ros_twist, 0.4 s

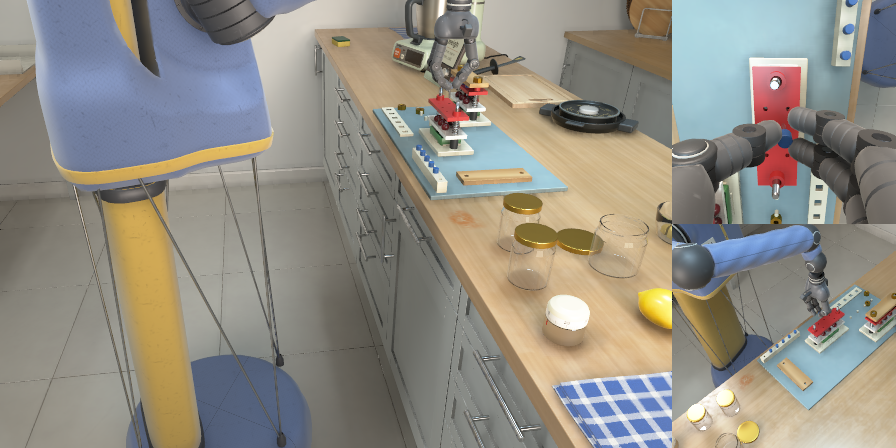R 695 -50 1118, 0 -1 -100, -94 33 0, 5, tips 0 -13 176, 15 13 177, -15 15 178. Base. Camera -206 -1273 1518, 37 79 -48, 91 -42 0

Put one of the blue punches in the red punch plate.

twist: {linear: {x: 0.081, y: 0.111, z: -0.044}, angular: {x: -0.01, y: 0.01, z: -0.07}}
gripper: {position: 0.000}
thumb: {thumb_x: 0.000, thumb_y: 0.000, thumb_z: 0.000}
index: {index_x: 0.000, index_y: 0.000, index_z: 0.000}
middle: {middle_x: 0.000, middle_y: 0.000, middle_z: 0.000}
cmd_vel: {linear: {x: 0.000, y: 0.000}, angular: {z: 0.000}}
